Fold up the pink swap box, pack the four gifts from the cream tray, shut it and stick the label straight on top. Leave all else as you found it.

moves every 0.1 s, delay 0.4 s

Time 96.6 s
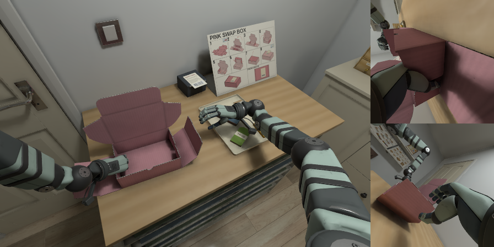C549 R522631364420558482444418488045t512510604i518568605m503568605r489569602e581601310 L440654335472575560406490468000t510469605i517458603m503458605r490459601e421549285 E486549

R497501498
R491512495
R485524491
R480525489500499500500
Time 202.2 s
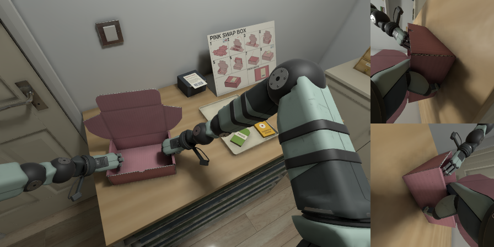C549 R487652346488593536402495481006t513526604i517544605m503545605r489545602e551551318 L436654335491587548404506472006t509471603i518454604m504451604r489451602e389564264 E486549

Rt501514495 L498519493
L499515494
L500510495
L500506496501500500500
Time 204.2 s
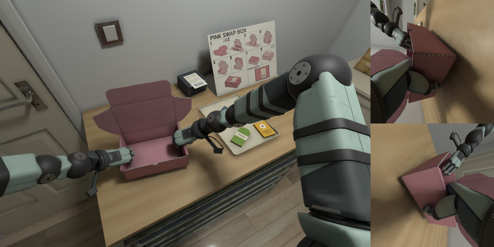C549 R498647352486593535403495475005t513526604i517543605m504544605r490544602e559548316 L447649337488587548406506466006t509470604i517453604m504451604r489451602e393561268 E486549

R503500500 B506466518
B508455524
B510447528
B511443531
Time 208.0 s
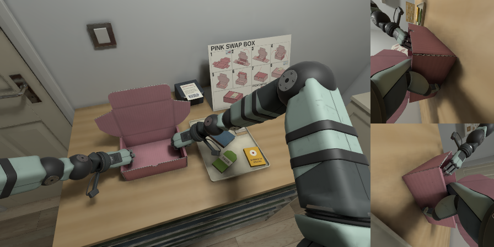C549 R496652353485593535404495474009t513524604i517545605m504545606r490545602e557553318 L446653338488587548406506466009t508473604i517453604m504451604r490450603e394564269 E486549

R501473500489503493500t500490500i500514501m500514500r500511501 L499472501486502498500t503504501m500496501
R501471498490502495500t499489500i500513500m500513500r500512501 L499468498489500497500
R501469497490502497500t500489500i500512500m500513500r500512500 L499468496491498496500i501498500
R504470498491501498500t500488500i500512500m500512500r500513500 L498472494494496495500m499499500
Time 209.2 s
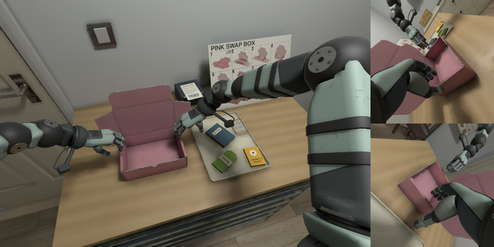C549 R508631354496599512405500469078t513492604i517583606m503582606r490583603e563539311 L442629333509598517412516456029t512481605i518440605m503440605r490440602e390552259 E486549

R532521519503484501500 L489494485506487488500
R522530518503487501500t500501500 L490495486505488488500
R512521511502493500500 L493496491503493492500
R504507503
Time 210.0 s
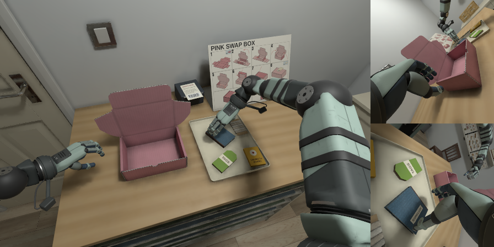C549 R538641368486598515427500431081t513490603i517587605m503589605r490590603e571563318 L432624323532587538444550434029t512481605i518440605m503440605r490440602e376566230 E486549

hold
R500499498
hold
hold
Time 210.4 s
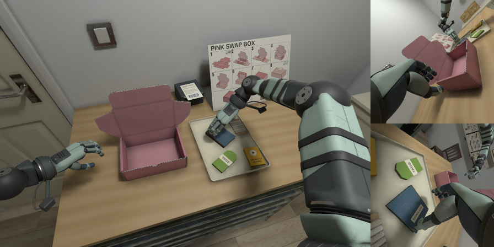C549 R538642369486598515427500431081t513490603i517587605m503589605r490590603e571563318 L432624323532587538444550434029t512481605i518440605m503440605r490440602e376567230 E486549

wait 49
R503515499501500502500
R505529500502501503500
R505527500502501502500
R502516499 L501499499
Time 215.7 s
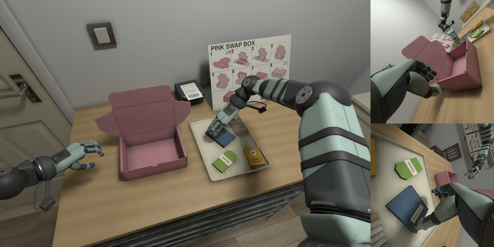C549 R538642368486598515427500432081t513490603i517587605m503589605r490590603e571563318 L432624323532587538444550434029t512481605i518440605m503440605r490440602e376566230 E486549

R500511498
R500509498
R500505499
R500501499
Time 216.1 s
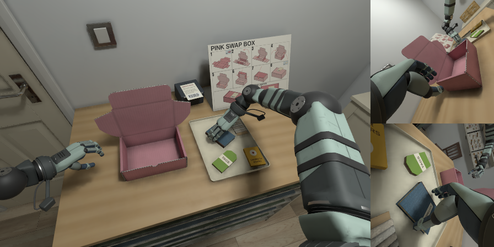C549 R539651369483597517427500432081t513490603i517587605m503589605r490590603e571570319 L432624323532587538444550434029t512481605i518440605m503440605r490440602e376566230 E486549

hold
hold
hold
hold
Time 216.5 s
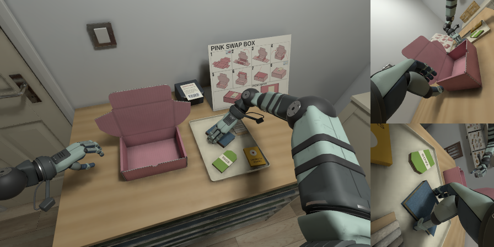C549 R539655369483597518427500432081t513490603i517587605m503589605r490590603e571574319 L432624323532587538444550434029t512481605i518440605m503440605r490440602e376567230 E486549

Rt500508501i500497500m500496500r500497500
Rt500512501i500494500m500492500r500493500
Rt500514501i501491500m500489500r500490499
Rt500501500i501502499m500489500r500490499
Rt499505501i500499501m500498501r500501500
Rt499511501i500496502m500498501r500499500
Rt499520501i500492502r500499500
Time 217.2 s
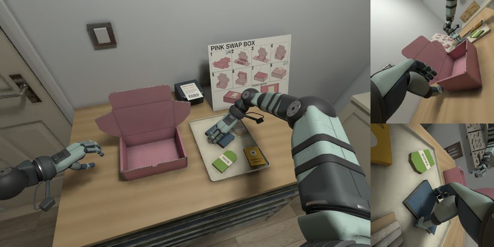C549 R539655369483597518427500432074t513497604i517584605m503584605r490585603e571574319 L432624323532587538444550434029t512481605i518440605m503440605r490440602e376566230 E486549

Rt500519501i500491502m500495500r500498500
Rr500497501
Rr500496501
hold
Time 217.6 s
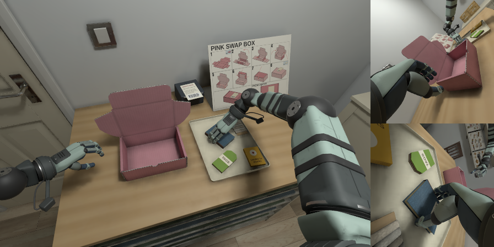C549 R539655369483597518427500432073t513498604i518585606m503583605r490583602e571574319 L432624323532587538444550434029t512481605i518440605m503440605r490440602e376567230 E486549

hold
R501493499
R500482499
R500468497500502500500
R501456495500505500500
R499455488500508500500
R496464477500511500500e508449483
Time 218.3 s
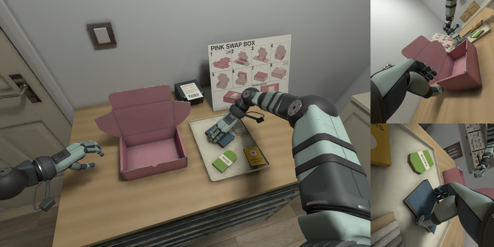C549 R539653369483597518427500432073t513499604i518584606m503583605r490583602e571573319 L432624323532587538444550434029t512481605i518440605m503440605r490440602e376566229 E486549

R485477472500512500500e503455483
R469489473500510500500
R457495475500508500500
R454497476499507500500
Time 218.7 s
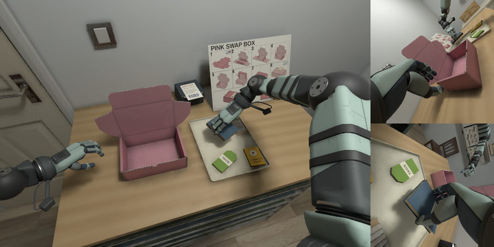C549 R539636366485597519420500439072t513500605i518585606m503584605r490580602e574556316 L432624323532587538444550434029t512481605i518440605m503440605r490440602e376567229 E486549

R453497479499507500500t499516500m501493500
R453497484500508500500
R452497487500508500500
R450497490500508501500
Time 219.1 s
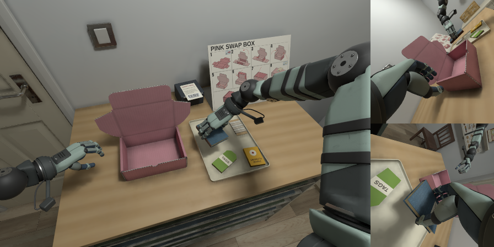C549 R524632355488597522412500452072t513500605i518585606m503584605r490580602e571540310 L432624323532587538444550434029t512481605i518440605m503440605r490440602e376567230 E486549

R449498492500508501500
R450499493500508500500e472503503
R451502492500507500500
R454507491501505501500
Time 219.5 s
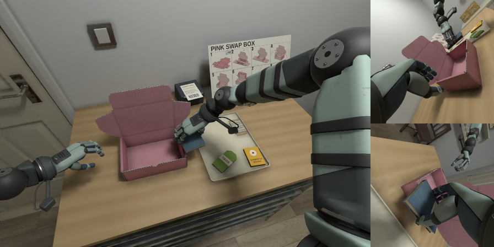C549 R504631348492597522407500463072t512500604i518585606m504584605r490580603e561535310 L432624323532587538444550434029t512481605i518440605m503440605r490440602e376567230 E486549

R462517492501503501500
R474528493t501516500m499493500
R486536496
R496541498500500500500
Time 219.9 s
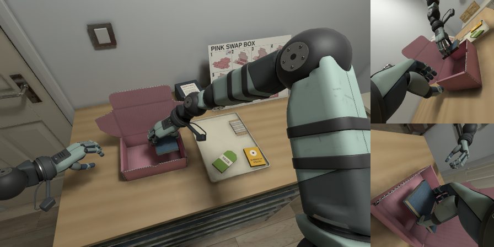C549 R481632345494597523404500474072t512500604i518585606m504584605r490580603e548536310 L432624323532587538444550434029t512481605i518440605m503440605r490440602e376567230 E486549

R501537499
R502526498
R501513499
R501504499
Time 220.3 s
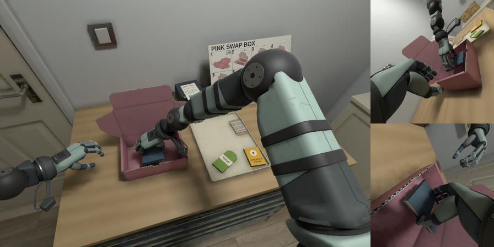C549 R471645343494597523403500475072t512500604i518585606m503584605r490580603e538545314 L433624323532587538444550434029t512481605i518440605m503440605r490440602e377567230 E486549

hold
hold
hold
Rt501508501i500495501m500497500
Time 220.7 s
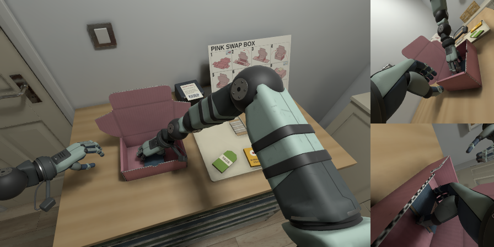C549 R471655343494597524403500475072t513500604i518585606m503584605r490580602e535554317 L432624323532587538444550434029t512481605i518440605m503440605r490440602e376567230 E486549

Rt499500500i500499500m500500501
Rt500499500i500501500m500501500r500501500
hold
Rt500500501i500501500m500501500r500502500
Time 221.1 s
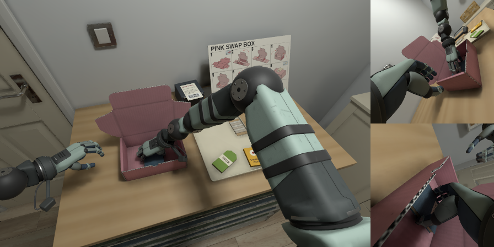C549 R471655344493597524403499475072t513500604i517585605m503584605r489580602e535554317 L432624323532587538444550434029t512481605i518440605m503440605r490440602e376567230 E486549

Rt500499500m500502500r500502500
Rt500496500i500502499m500505500r500505500
Rt500493499i500502499r500506500
Ri500503499m500502500r501507500
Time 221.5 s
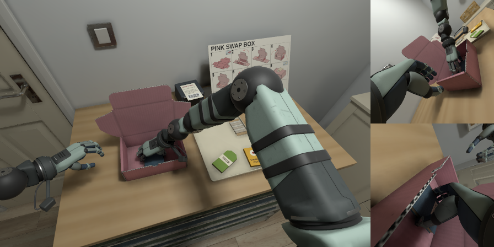C549 R471655343493597524403499475076t513497604i518587605m503585605r489580602e535554317 L432624323532587538444550434029t512481605i518440605m503440605r490440602e376567230 E486549

Rt500498500m500499500r500503500
hold
hold
R501494499i500499500r500499500
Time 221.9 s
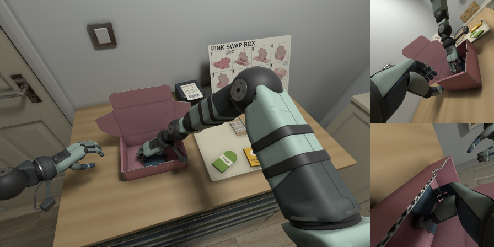C549 R471655343494597523403500475081t513491604i517587605m503589605r489587602e535555317 L433624323532587538444550434029t512481605i518440605m503440605r490440602e376567230 E486549

R501483499
R502470500
R504457500
R513453502i500499501
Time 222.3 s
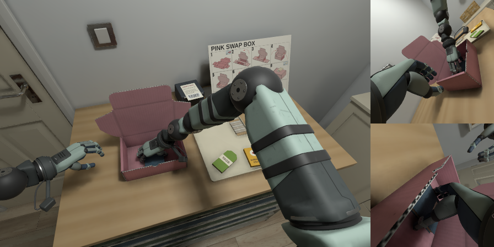C549 R471655343494597523403500475081t513491604i517590604m503588605r489589602e535554317 L432624323532587538444550434029t512481605i518440605m503440605r490440602e376567230 E486549

R527460503e527473491
R536473505499503501500
R539485505498508501500
R538494504497513501500
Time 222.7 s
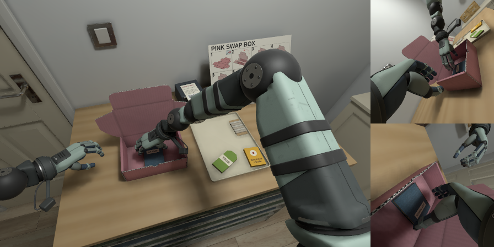C549 R472641343494597524403500475081t513491604i517589604m503588605r489588602e537545314 L433624323533587538444550434029t512481605i518440605m503440605r490440602e376567230 E486549

R535498503496517501500
R533500503496518501500
R534501503496518501500
R534501503496518501500
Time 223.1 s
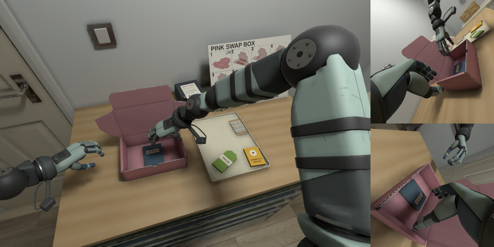C549 R487631346495597522401499484081t513491604i517588605m503588605r489588602e550535310 L432624323532587538444550434029t512481605i518440605m503440605r490440602e376567230 E486549

R534500504496518501500
R534501503496518501500
R534502502495518501500
R533504497496518501500
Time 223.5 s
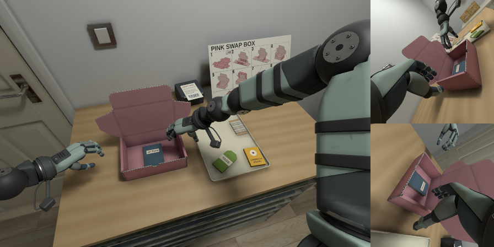C549 R502631347498599517401497511081t513491604i517588605m503588605r489588602e561532308 L432624323533587538444550434029t512481605i518440605m503440605r490440602e376567230 E486549

R533510490496518501500
R533514486496518501500
R533515485496518501500
R533514484496518501500
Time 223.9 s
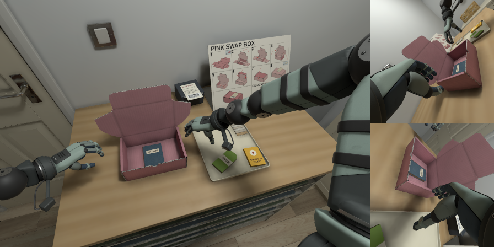C549 R516632348500599510408496538081t513491604i517588605m503588605r489588602e571531304 L432624323532587538444550434029t512481605i518440605m503440605r490440602e376567230 E486549

R533514484496518501500e522508493
R525512488497514501500e517507495
R511505494498506500500e507504499
Re500501501
